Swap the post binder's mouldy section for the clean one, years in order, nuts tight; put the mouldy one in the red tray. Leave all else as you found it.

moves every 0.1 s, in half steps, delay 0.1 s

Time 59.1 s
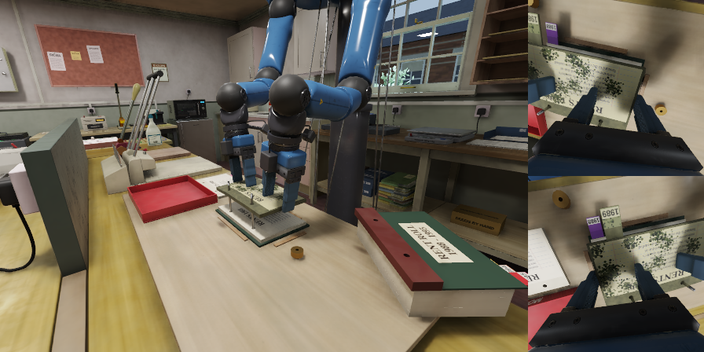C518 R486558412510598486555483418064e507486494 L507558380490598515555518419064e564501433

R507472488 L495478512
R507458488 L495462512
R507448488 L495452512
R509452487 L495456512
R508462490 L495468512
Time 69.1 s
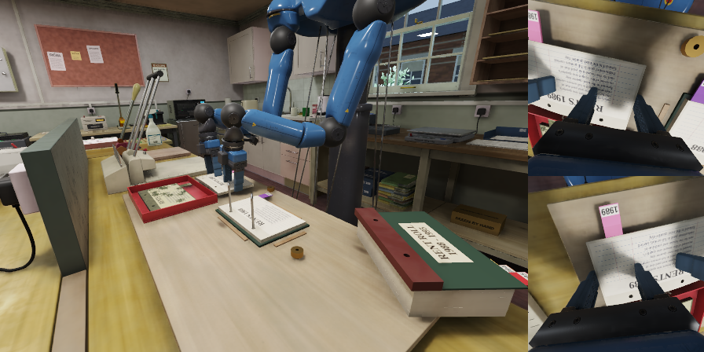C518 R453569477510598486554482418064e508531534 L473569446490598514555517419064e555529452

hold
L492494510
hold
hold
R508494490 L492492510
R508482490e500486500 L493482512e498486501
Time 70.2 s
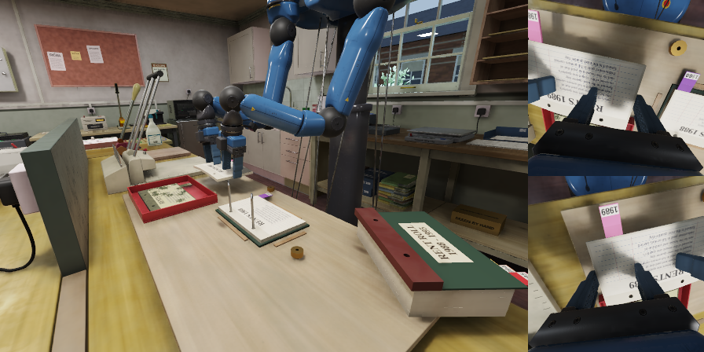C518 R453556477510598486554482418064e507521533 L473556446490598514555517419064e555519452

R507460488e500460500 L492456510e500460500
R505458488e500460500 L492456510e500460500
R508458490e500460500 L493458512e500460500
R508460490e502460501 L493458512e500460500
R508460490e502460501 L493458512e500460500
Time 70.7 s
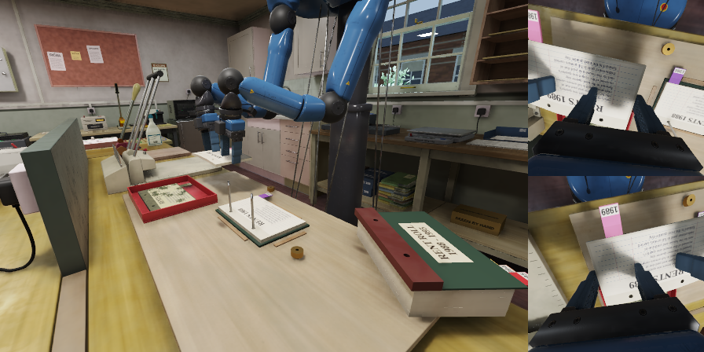C518 R452545477510598486554482418064e507509533 L473545446490598514555517419064e555507452

R508466490e502460501 L493464512e502460501
R508480490e505470503 L492478510e502470501
hold
hold
hold
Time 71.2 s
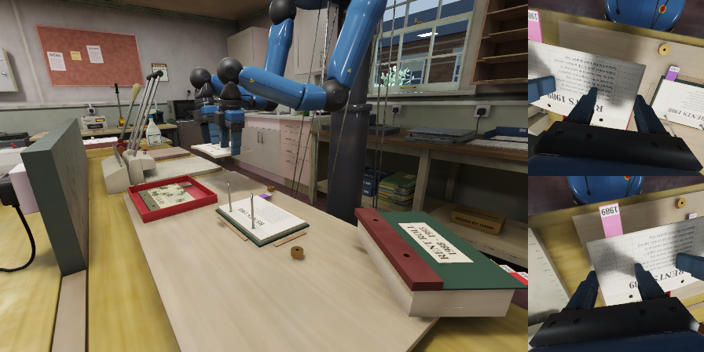C518 R453540477510598486554482418064e507503534 L473541446490598514555517419064e555501452

hold
R511496480 L499496502
R518498468 L504496491
R526500449 L513498472
R535500430 L520500453
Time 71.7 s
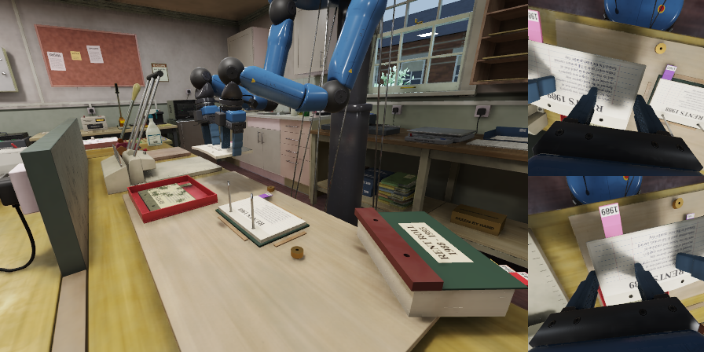C518 R455541473510598486554482418064e507503532 L475541441490598515555517419064e557502451

R543500414 L528502436
R546502404 L534502427
R550502401 L535504424
R550502401 L535504424
R550502401 L535504424
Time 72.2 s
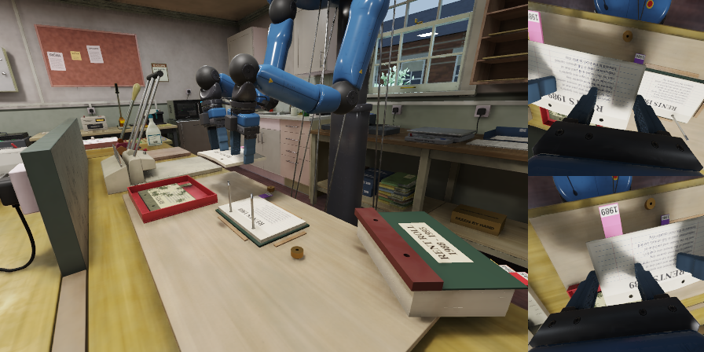C518 R466542450510599486554483418064e506500522 L486542419490598515555518419065e562503446

R550500401 L535504424
R550500401 L535504422
R549500399 L535504422
R550500401 L537504422
R550500403 L536504426
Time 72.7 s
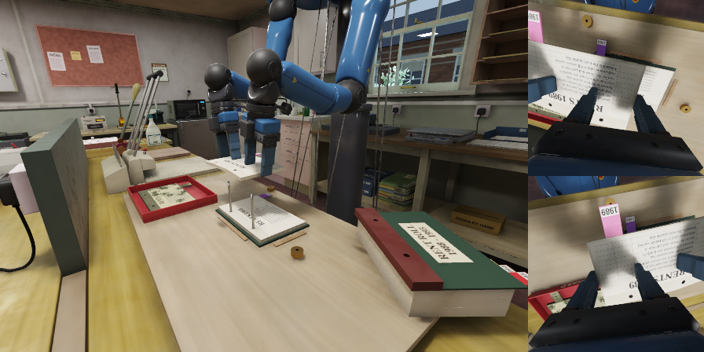C518 R478544427510599486554483418064e506494507 L498544395490598515555518419064e563502439

R544500411 L532506433
R539500423 L526508445
R530502442 L515508465
R521500461 L508506483
R515496477
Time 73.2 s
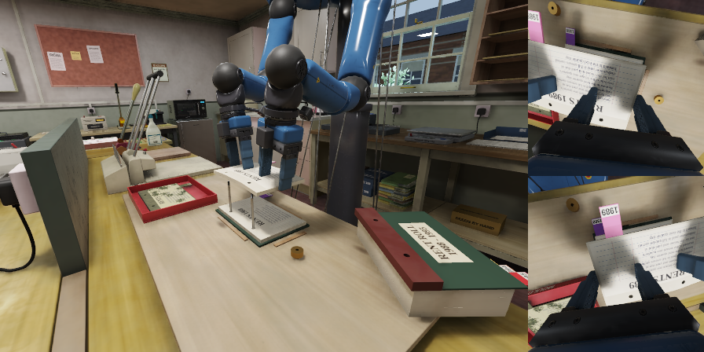C518 R485546411510599486554483418064e506487495 L506546380490598515555518419064e563500432

L496500509
hold
R507494488 L494500510
hold
hold
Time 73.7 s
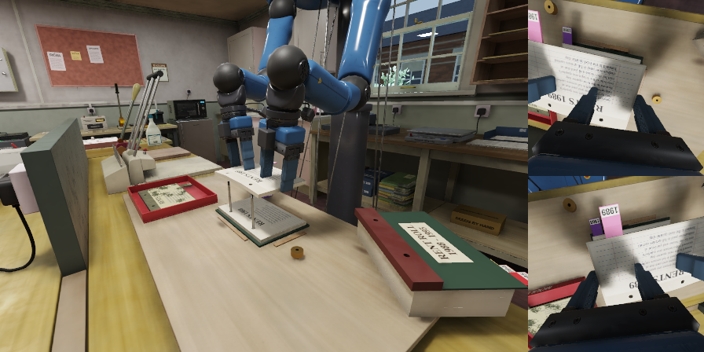C518 R485546411510598486554483418064e506487495 L506546380490598515555518419064e563500432

R509498487 L496502509
R508500485 L496504509
R509502487 L496508509
R509504487 L496510509
R509508487 L497512511
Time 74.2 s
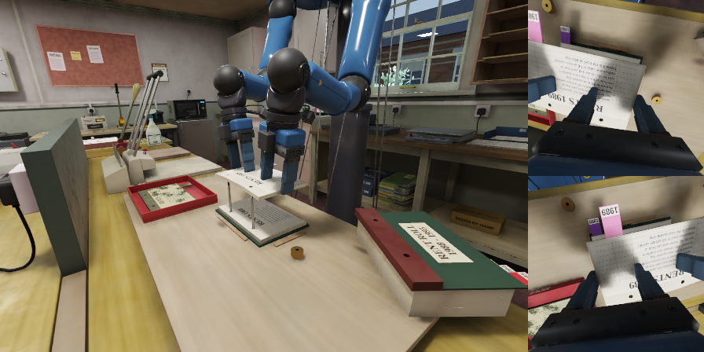C518 R486548411510598486554482418064e507486494 L506548380490598515555518419064e563500432

R507508488 L494512510
R507506488 L494512510
R507504488 L495510512
L495506512
hold
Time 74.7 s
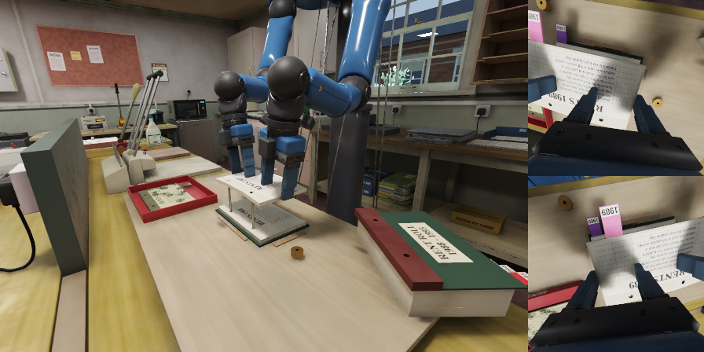C518 R486551411510598486554482418064e506486494 L506551380490598515555518419064e563500432

R507494488
hold
R507496488
R507502488 L495508512
R508512490 L495520512
R508524490 L497532511
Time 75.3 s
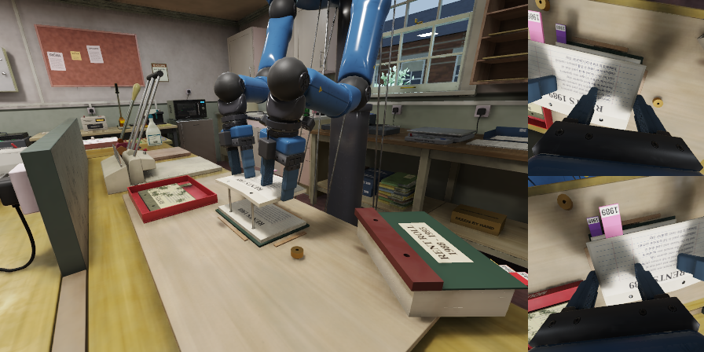C518 R486553411510598486554483418064e506486494 L506552380490598515555518419064e563500433

R509536487 L497544511
R507546488 L497552511
R507546488 L495552512
R507538488 L495544512
R506524486494498500500 L494532510
